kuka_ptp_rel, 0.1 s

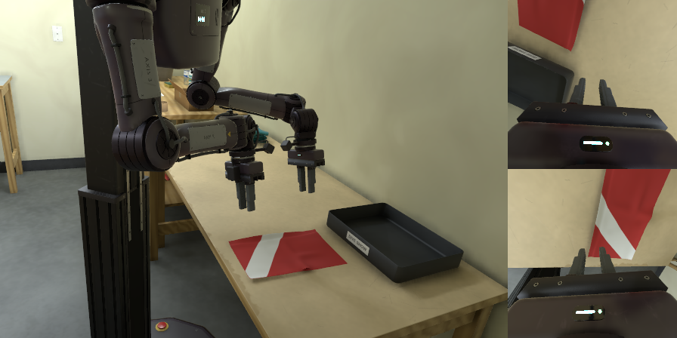R joints 12 9 -79 93 -13 -93 36, 239 72 897, 21 -14 -97, 79 -55 25, 26. L joints -16 11 14 101 -64 -63 -71, 375 266 898, 20 -14 -97, -80 55 -24, 26. Torso joints 933. Base. Camera 466 -798 1346, -23 91 -36, 96 27 9

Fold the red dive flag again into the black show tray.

SET_base({forward 11.4, left -9.5, turn_left 3.47})
